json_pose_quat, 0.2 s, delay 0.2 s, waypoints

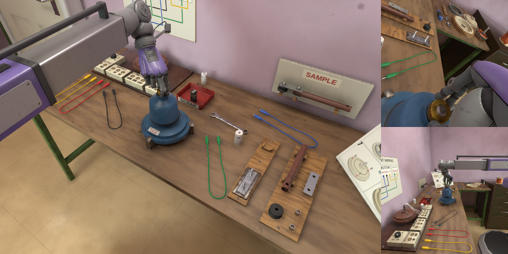R 730 -14 198, 3 0 -100, -53 -85 -1, 29, tips 16 24 122, 25 67 124, 6 69 122, -8 28 64, -17 31 56. Camera 220 -477 696, 59 41 -70, 56 -83 -1
{"arm": {"position": [0.730, -0.014, 0.198], "rotation": [0.003, -0.961, 0.275, -0.013], "gripper": 0.029, "thumb": [0.016, 0.024, 0.122], "index": [0.025, 0.067, 0.124], "middle": [0.006, 0.069, 0.122], "ring": [-0.008, 0.028, 0.064], "little": [-0.017, 0.031, 0.056]}}

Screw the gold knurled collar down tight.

{"arm": {"position": [0.730, -0.014, 0.197], "rotation": [-0.002, -0.994, -0.105, -0.013], "gripper": 0.043, "thumb": [0.016, 0.019, 0.122], "index": [0.024, 0.077, 0.123], "middle": [0.006, 0.076, 0.122], "ring": [-0.008, 0.027, 0.070], "little": [-0.018, 0.031, 0.064]}}
